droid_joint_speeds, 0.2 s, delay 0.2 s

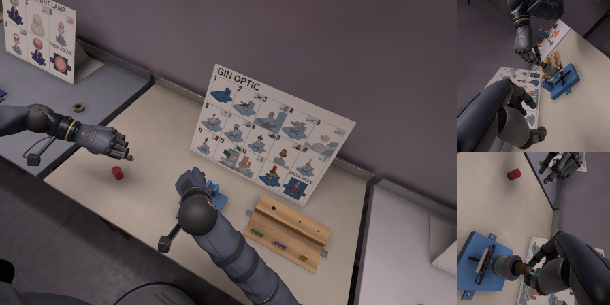R joints 43 12 -63 119 -159 86 171, 450 69 1038, 49 -17 -85, 26 96 -5, 4, tips 15 32 125, 15 60 126, 6 43 69, -10 41 61, -21 40 55. L joints 89 95 -116 112 157 -39 -115, 410 324 1032, 38 -32 -87, -20 89 -41, 22, tips 15 -22 124, 15 -72 125, 7 -44 74, -10 -40 66, -22 -40 59. Torso joints 804. Camera 216 -89 1647, 53 22 -82, 53 -84 12

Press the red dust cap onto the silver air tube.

[0.00, 0.00, 0.00, 0.00, 0.00, 0.00, 0.00, 0.88, 0.005, 0.001, 0.000, 0.000, 0.000, 0.000, 0.000, 0.000, 0.009, -0.005, 0.000, 0.008, 0.000, -0.005, 0.006, 0.00, 0.00, 0.00, 0.00, 0.00, 0.00, 0.00, 0.77, 0.000, 0.000, 0.000, 0.000, 0.000, 0.000, 0.000, 0.000, 0.000, 0.000, 0.000, 0.000, 0.000, 0.000, 0.000, 0.000]
